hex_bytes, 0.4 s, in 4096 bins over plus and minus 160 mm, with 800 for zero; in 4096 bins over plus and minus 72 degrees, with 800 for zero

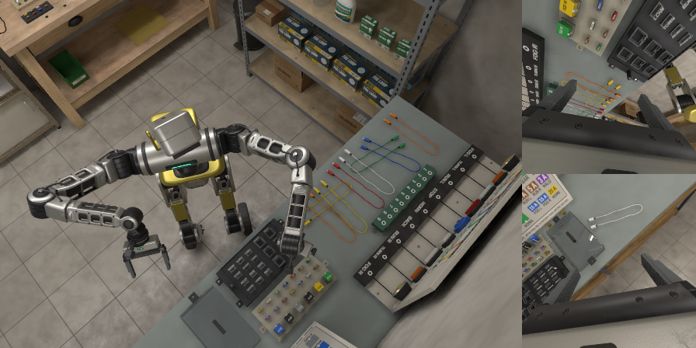R -441 1360 317, 14 79 -60, -97 0 -23, 110. L 70 1409 418, 16 94 31, -89 0 46, 110. Base. Camera 2469, -4 89 44, 100 5 0

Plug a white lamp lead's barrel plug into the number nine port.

8008008008008008000008008008008008008000009FC7FF7FB
